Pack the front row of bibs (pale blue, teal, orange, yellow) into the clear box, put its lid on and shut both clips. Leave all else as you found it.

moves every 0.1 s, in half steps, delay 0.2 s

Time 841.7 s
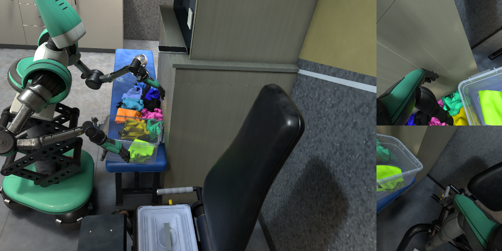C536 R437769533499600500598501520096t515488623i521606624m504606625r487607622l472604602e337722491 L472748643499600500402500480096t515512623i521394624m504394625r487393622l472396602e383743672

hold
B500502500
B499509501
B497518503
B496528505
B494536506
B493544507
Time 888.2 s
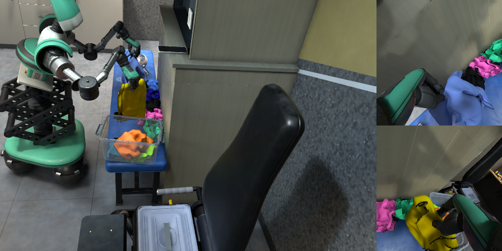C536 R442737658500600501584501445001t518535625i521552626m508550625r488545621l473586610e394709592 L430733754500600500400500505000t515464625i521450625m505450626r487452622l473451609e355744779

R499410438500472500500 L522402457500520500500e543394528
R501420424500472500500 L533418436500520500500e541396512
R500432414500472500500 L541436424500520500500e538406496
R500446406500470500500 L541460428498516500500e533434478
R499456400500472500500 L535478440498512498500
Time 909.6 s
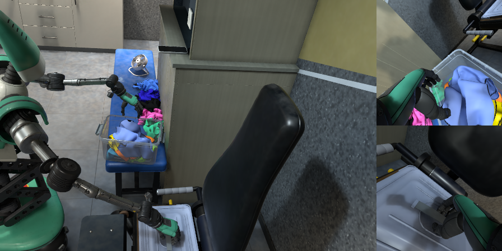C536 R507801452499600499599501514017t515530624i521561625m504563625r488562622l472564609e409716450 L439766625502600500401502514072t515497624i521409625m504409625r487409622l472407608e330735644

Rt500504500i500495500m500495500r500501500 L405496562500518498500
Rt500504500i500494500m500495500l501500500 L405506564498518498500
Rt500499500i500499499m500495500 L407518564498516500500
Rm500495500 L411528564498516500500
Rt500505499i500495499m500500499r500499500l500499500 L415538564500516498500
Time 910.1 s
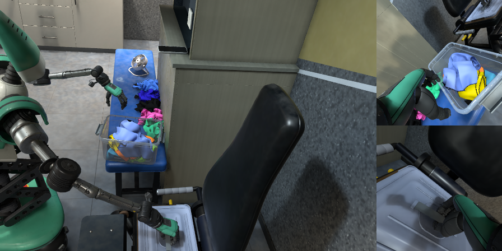C536 R508801452500600499599501514008t515533625i521557627m504555625r488561622l472559610e409716450 L414766641505600499405505530072t515497624i521409625m504409625r487409622l472407608e305736654

Rt500508498i500493499 L419542562500516498500e422484510
L432536551500514498500
Rr500499499l500499499 L452526538500510500500
Rl500498499 L473516519
Rr500499500l500499500
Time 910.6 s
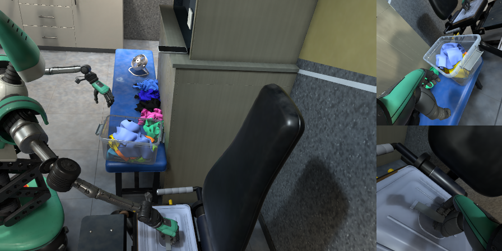C536 R507801452500600499599501514006t515534624i521556626m504554624r488560622l473559610e409716450 L394775656507600498410507542072t515497624i521409625m504409625r487409622l472407608e288733656

L498498502500500500500
L500498500
hold
R500498500
R500490500
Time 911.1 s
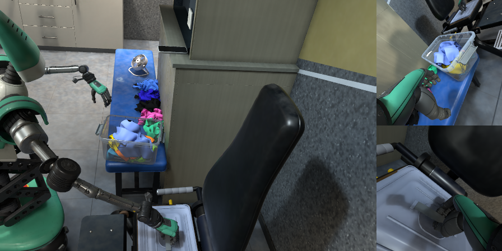C536 R507801452500600499599501514006t515533624i521555626m504554624r488559622l472559610e409716450 L392776657506600498410507543072t515497624i521409625m504409625r487409622l472407608e287733656

R500478500
R500472500
R500470500
R500464500
R500458500
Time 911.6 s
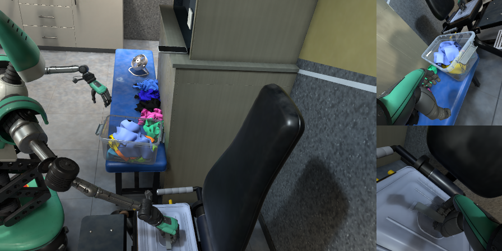C536 R508797452499600499599501514006t515533624i521555626m504554624r488560622l473558610e408713448 L392776657506600498410507543072t515497624i521409625m504409625r487409622l472407608e287733656

R500452500
R500452500t502506499i499494498r500498499l500499500
R500468498
R500486500
hold
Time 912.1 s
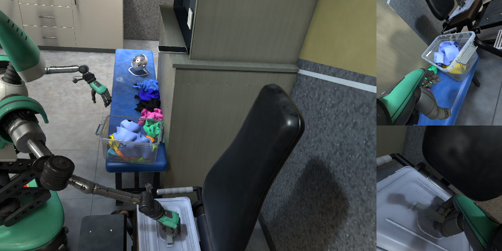C536 R508786451500600499599501514007t515533625i521555626m504554624r487559621l473557609e405708445 L392776657506600498410507543072t515497624i521409625m504409625r487409622l472407608e287733656

Rr501500500
R496494500
R484472499
R470448501500498500500
R457432518500490498500
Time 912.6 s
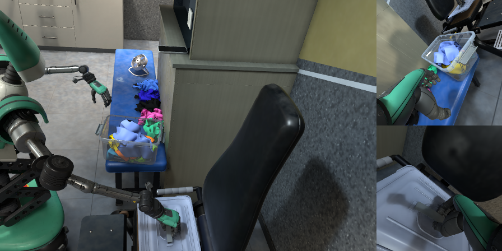C536 R506784452499600499599501514007t515533625i521555626m504554624r488559622l473557609e404707443 L392776657506600498410507543072t515497624i521409625m504409625r487409622l472407608e287733656

R448436540502482500500
R445452563502472500500 L500500500
R448466578502466500500e469482479
R448474586500462500500e475490485
R448476588500462502500
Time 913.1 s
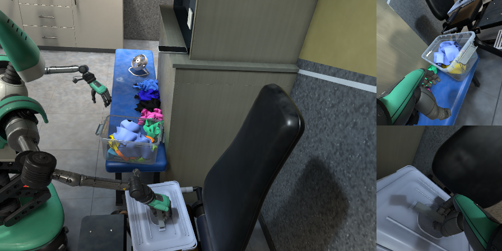C536 R494771463501600500595500532007t515533625i521555626m504554624r488559622l472557609e394696435 L392776657506600498410507543072t515497624i521409625m504409625r487409622l472407608e287733656

R446480589500462502500
R446480591502462500500
R448480590502462500500t500506498r499500500l500499500
R448478588500462502500
R450480590500462502500
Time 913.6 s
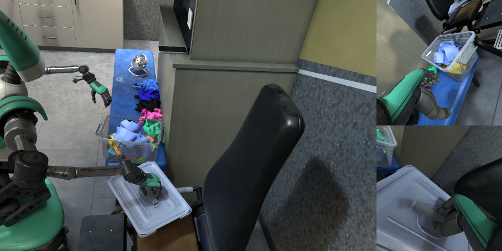C536 R481766486501600500579500561007t515533625i521555626m504554624r488559622l472557609e390694433 L392776657506600498410507543072t515497624i521409625m504409625r487409622l472407608e287732655

R450484592502464500500
R454488592502466500500
R454492594500470500500
R458494596500474500500
R460498596502476498500
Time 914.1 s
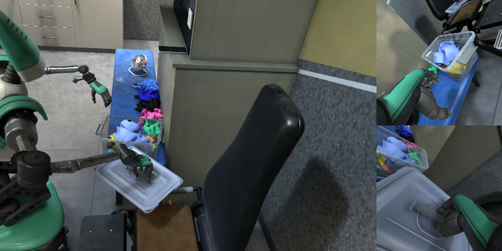C536 R468762510501600500557500582007t515533624i521555626m504554624r487560622l472557610e394696435 L392776657506600498410507543072t515497624i521409625m504409625r487409622l472407608e287732655

R462500596502476498500
R462502596500476498500
R464500598500476498500
R464500598502476498500
R464500598502478498500
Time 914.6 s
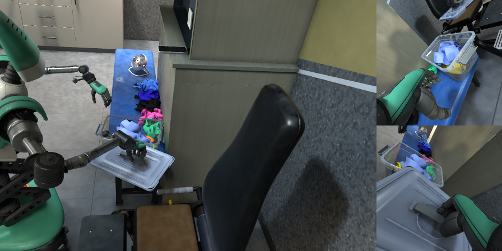C536 R459763535502600500537499593007t515533624i521555626m504554624r487560622l472557610e404703443 L392776657506600498410507543072t515497624i521409625m504409625r487409622l472407608e287732655

R462502596502478498500
R464502598500476498500e547528560
R466502598500476498500
R470502599500476498500
R474506599502478498500
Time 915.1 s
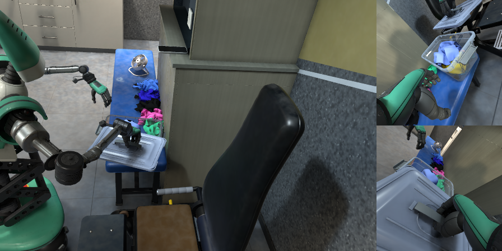C536 R450763560504600501517499599006t515533624i521555626m504554624r487560622l472557610e416711457 L392776657506600498410506543072t515497624i521409625m504409625r487409622l472407608e287733656

R482508599502486498500
R487512601
R493514602
R499516602e518516595
R503516600e512510598
